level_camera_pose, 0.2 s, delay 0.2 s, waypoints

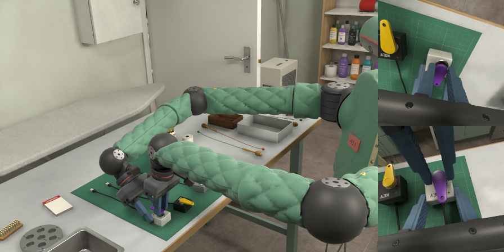R -147 730 1022, 60 67 -44, -59 0 -81, 44. L -126 697 1001, -14 99 9, -58 -1 -81, 21. Camera 750, -2 40 92, 100 6 0
R463682506560567456441500419044 L468674500486599509442499419021

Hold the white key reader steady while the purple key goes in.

R463682506560567457441501419030 L468675500486599510442500419000
